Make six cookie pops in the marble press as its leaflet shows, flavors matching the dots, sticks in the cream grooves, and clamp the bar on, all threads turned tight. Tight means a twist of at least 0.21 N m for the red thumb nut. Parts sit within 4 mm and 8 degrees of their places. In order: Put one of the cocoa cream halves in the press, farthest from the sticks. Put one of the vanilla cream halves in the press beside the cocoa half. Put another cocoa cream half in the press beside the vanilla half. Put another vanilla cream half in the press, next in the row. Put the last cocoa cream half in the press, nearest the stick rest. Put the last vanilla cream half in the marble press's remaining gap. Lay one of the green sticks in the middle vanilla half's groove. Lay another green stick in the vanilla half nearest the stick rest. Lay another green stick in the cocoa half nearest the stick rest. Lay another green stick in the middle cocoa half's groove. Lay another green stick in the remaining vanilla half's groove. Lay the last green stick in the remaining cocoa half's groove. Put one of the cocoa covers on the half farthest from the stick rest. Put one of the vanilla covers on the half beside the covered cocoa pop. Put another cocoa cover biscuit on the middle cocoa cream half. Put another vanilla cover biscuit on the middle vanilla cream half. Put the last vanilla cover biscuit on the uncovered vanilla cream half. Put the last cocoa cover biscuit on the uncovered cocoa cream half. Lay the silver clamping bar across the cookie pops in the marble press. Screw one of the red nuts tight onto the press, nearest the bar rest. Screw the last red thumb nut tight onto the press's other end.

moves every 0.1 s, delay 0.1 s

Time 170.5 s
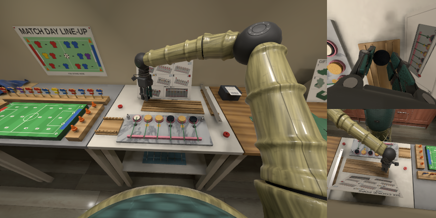C541 R469603402500600502548499588042e571514343

R483498440e499480488
R484501440e497482490
R485501444e496484491
R487500455e495488493
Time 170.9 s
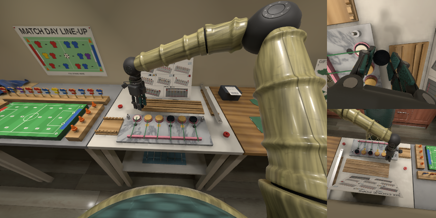C541 R462603379500600502547498588042e570507339

R490500468
R495500483
R499501494
R500501499
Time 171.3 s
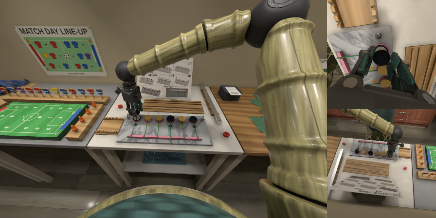C541 R459602367500600501547499588042e568502337

hold
R499501500
R499507500
R499513500
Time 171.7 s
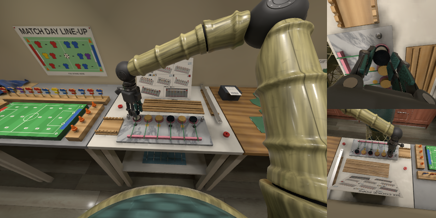C541 R459603367500600501547499588042e568502337

R498515500
R499513500e499507505
R500510500
R500507500500500501500
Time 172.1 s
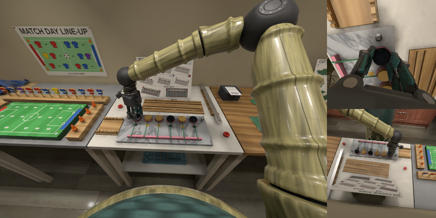C541 R458609367500600501547499588042e566505339

R500505499
hold
R500501500
hold
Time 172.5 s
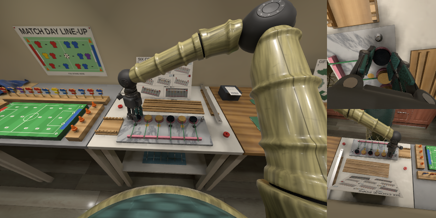C541 R458611367499600501547499588042e566506339

hold
hold
R500499500500500500510
hold
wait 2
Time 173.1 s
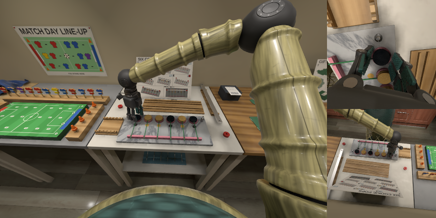C541 R458611367499600501547499588052e566506339

R500498500
R500493500
R504487500500502500500
R512482501500505500500
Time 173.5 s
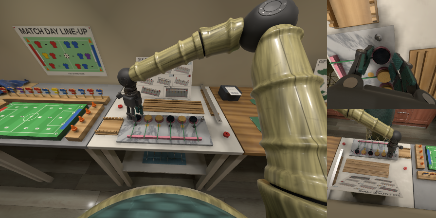C541 R459608367499600501548499588052e567504338

R527483502500508500500e525490489
R543489503500512500500e539491487
R554495504500514500500e546493484
R557497505500515500500e547494482
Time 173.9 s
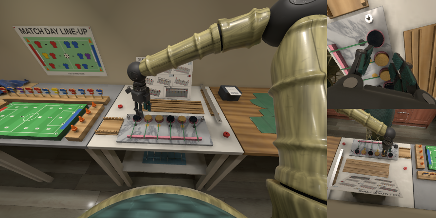C541 R473603368499600501560499580052e577501334

R557499505500515500500e546496481
R557500505500515500500e545497480
R557500505499514499500e544499479
R557500505499514499500e542500477
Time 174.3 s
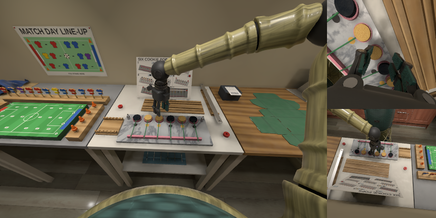C541 R499603370499600502576500564052e599499325

R557500505500515499500e542501475
R558500505500515499500e541502474
R557499505500515500500e540503473
R557499505500515500500e538505473
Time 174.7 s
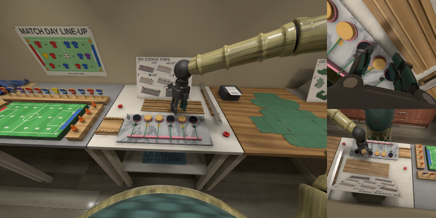C541 R528603372499600502590501543052e622500310

R557499505500515499500e536506472
R557500505499514499500e534508473
R557500506499514499500e533509472
R557500506500515499500e531510472
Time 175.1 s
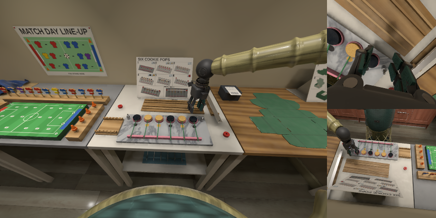C541 R553603374499600501598501522052e638504298

R556501505500515499500e529511473
R554502505500514499500e526512475
R546504505500512499500e521511479
R535505504500509499500
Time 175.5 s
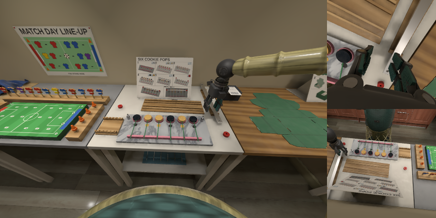C541 R577604376499600501600501501052e650510286

R522504503500506499500
hold
hold
hold
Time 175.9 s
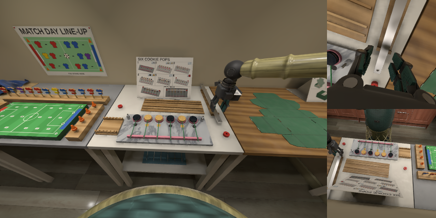C541 R583605376499600501600501496052e652511284

hold
R501500513
R502499528e489500519
R502500544e483501528
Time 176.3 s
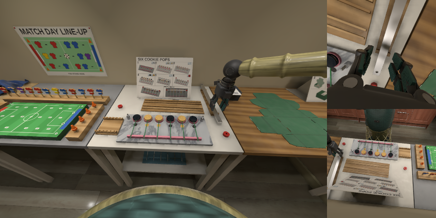C541 R583605382499600501600501496052e650511288

R503500554e477502536
R503499558500501499500e475505538
R503499557e475507537
R503500547e478506530
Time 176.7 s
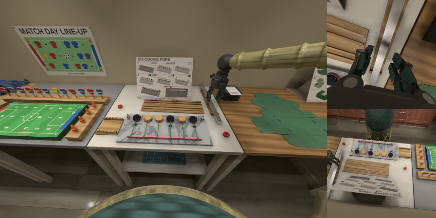C541 R585605407500600500600500495052e639513305

R502499534e485505520
R501499518
hold
hold
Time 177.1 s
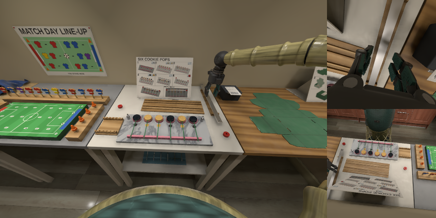C541 R586605416500600500600500495052e635515311

hold
hold
R499507499501500500485
R499513499
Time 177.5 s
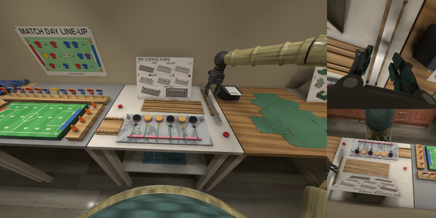C541 R586606416500600501600500495052e635515311

R499516499
R499514500
R499510500
R499506500
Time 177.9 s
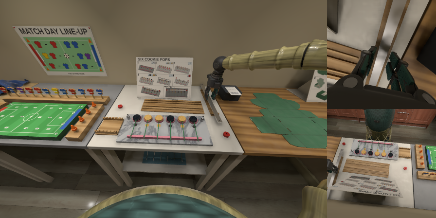C541 R586613416500600501600500495037e635516312

R500504499
R500503499
R500501500
hold
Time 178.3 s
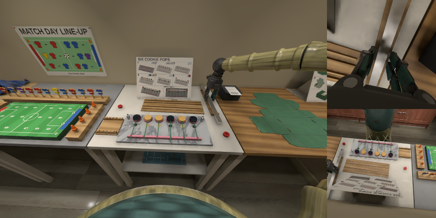C541 R586614416500600502600500495037e635517312

hold
hold
R499499500500500499481
hold
R499500500500500500500
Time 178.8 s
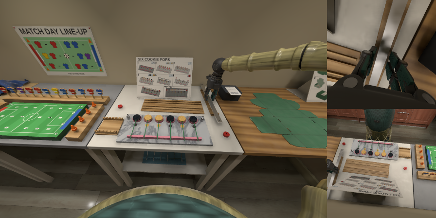C541 R586614416501600501600499495025e635516312

R500500499
Re503504500
hold
R500500500500500500490
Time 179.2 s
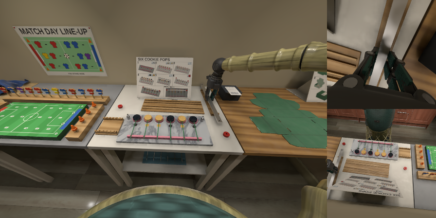C541 R586614416501600502600499495026e635517312

hold
hold
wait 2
R498487499
R495474497500502500500
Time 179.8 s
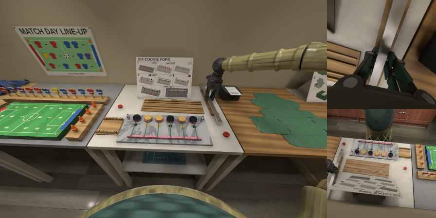C541 R586614416501600501600499495025e635517312

R481467488500510500500
R466469479500518500500e489475491
R455480472500524500500e485474493
R450492468499527500500e480474496
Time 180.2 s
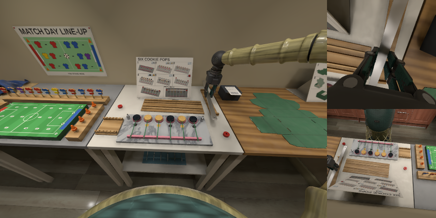C541 R576601410501600502597500475025e631506308

R448498467499527500500e476473498
R448499467500527501500e473473498
R448499466500527501500e469472498
R448499466499527501500e465472499
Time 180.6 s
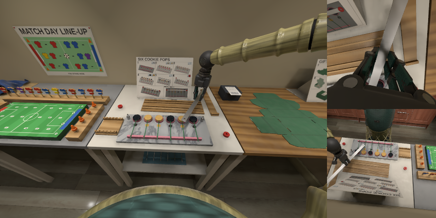C541 R552600396501600502577501436025e618493307

R448499467500528500500e461472498
R448499467500528500500e457472497
R447499467500527501500e454472496
R447499467500527501500e451473495
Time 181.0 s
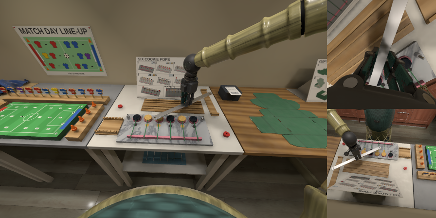C541 R532600383501600502548501412025e604483306

R449500468500527501500e449475493
R452501470500525501500e449478492
R462503476500520500500e457484493
R473504483500515500500e469490495
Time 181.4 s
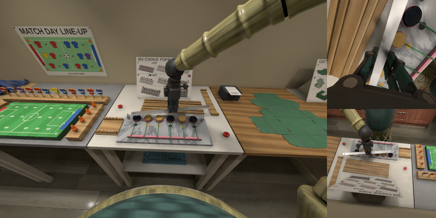C541 R507601368501600501504501400025e577470303

R485502491500508501500
hold
hold
hold
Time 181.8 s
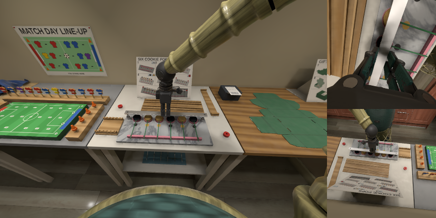C541 R502602365501600501494501400025e573469302

R499500500
R498501500
R497503500500499500500
R497504499
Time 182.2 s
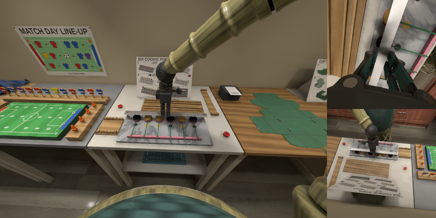C541 R501603365501600501494501400025e572469303

R499504499
R500504500
R500505500
R500505500
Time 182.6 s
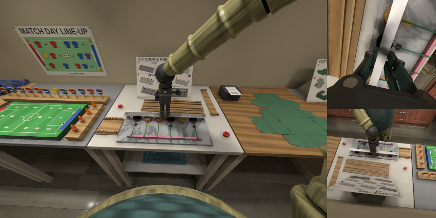C541 R501605365500600501495501400025e571470304

R500505500
R500504500
R500504500
R499504499
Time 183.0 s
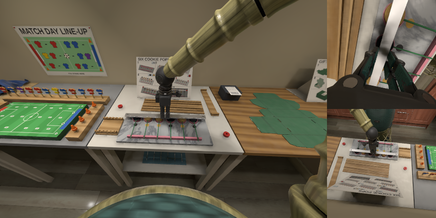C541 R501608365501600501495501400025e570471305

R499504499
R500503500
R500502500500500501500
hold
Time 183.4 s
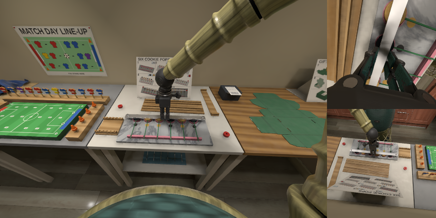C541 R501609365501600501495501400026e569471306

hold
R500499500500500500500
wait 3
R500500500500500500522
hold
hold
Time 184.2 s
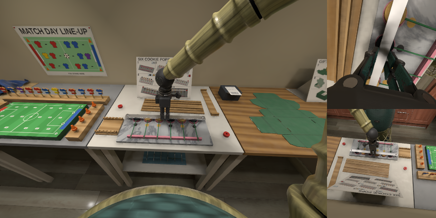C541 R501609365501600501495501400026e569471306

hold
R499499500
R499496500
R502492499500497501500
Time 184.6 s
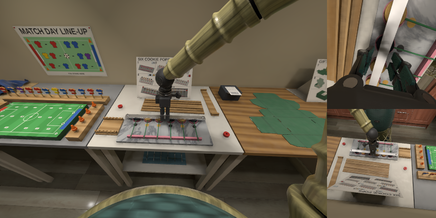C541 R501609365501600501495501400048e569471305

R508488497500488501500
R517486494500477500500e537504496
R529490491500465500500e554511497
R538495488500457500500e564518496
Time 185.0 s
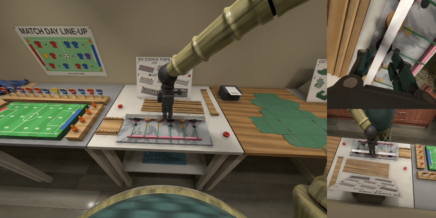C541 R506604363500600501521501402048e585473303

R541498486500454499500e566522494
R542499486499453499500e565526492
R542500486499453499500e564528489
R542501487500454499500e561530486
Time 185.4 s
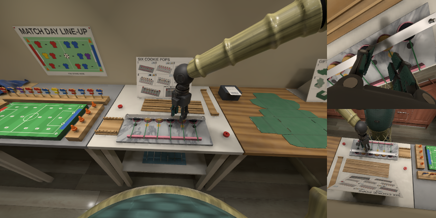C541 R525602357500600501579501439048e615484299

R542501486500454499500e558531483
R542500486499453499500e556533479
R542500486499453499500e553534476
R542500487500453499500e550536474
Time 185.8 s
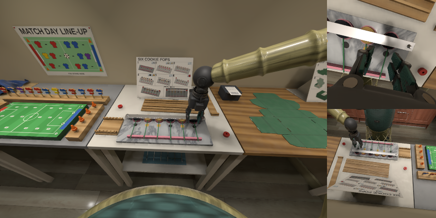C541 R541603352500600502600500497048e634495292

R541500487500454499500e546536472
R540500487499455499500e541536471
R539501487499456499500e539537469
R539502487500456499500e535538468
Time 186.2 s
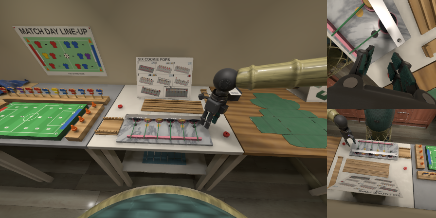C541 R560603346499600501578500563048e655511278

R539505488500456499500e533539467
R538508488500457499500e528540469
R530510490500464499500e521534475
R521510493500473499500e512524484
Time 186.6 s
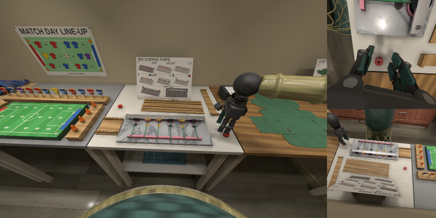C541 R578605340499600501521499598048e670530263

R510506497500485498500e506512493
Re501502499
hold
R500500500499500500500
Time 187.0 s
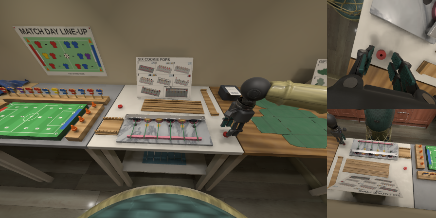C541 R583608338500600502496498600048e674537258

hold
hold
R501507500
R502514501500501500500
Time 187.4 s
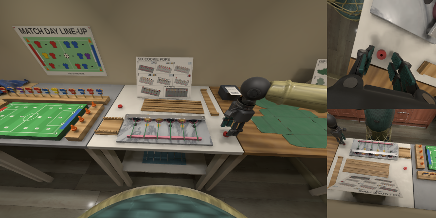C541 R584608338500600501496499600048e674537259

R502516501
R501514501501501499500
R500511500
R500508500500500500500
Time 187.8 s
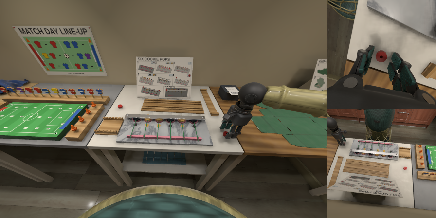C541 R584614338500600501497499600048e674538259

R500505500
hold
R499500500
hold
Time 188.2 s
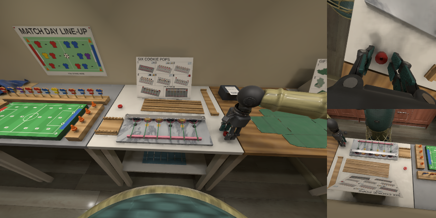C541 R585617338500600501497499600048e674539260

hold
R500500499500500500478
hold
R499500500
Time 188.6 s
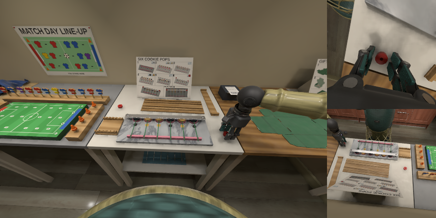C541 R585617338500600501497499600036e674539260

hold
R499499500
R500495500
R500489500500499500500
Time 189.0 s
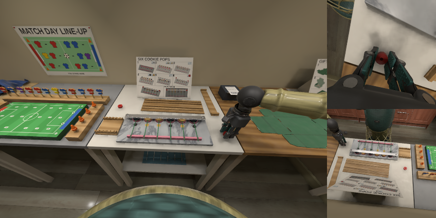C541 R585617338500600501497499600028e674539260

R499482500500491500500
R498477501500480500500
R492472506500470499500e495489507
R485470513500463499500
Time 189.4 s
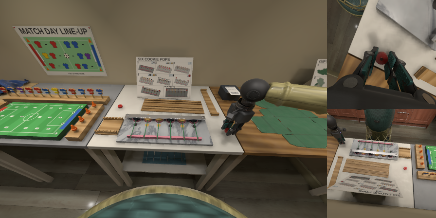C541 R584608339500600501476499597028e674537259

R477477519500459499500
R471487523500458500500
R469494526499458500500e477480539
R468498528500458500500e476485541
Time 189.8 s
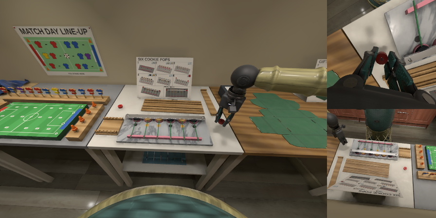C541 R572599349501600501418500558028e664525274

R468500527500459500500e477489538
R470500524500462500500e479492534
R476501519500470501500
R483501514501479501500
